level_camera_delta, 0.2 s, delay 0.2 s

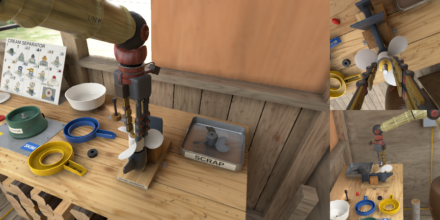R -78 382 472, -1 100 0, 77 0 -63, 39. Camera 579, 1 55 83, 100 -3 0

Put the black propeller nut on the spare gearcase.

R497460501500499500500
